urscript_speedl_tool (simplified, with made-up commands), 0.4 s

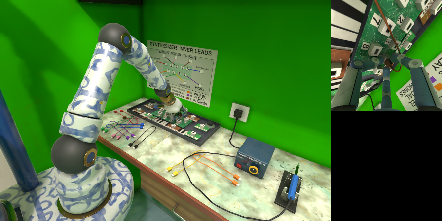R 89 506 895, 38 79 48, 50 -61 62, 21, tips 0 -16 145, 18 9 146, -18 9 146. Base. Camera 1427, 1 47 88, 100 -3 0

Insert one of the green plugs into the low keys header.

speedl(in_tool([-0.002, -0.008, -0.052, 0.00, 0.00, 0.00]), a=5)
rq_move(212)
set_thumb([0.000, -0.003, 0.001])
set_index([-0.002, 0.001, 0.002])
set_middle([0.002, -0.001, 0.002])
set_base([0.000, 0.000, 0.000])
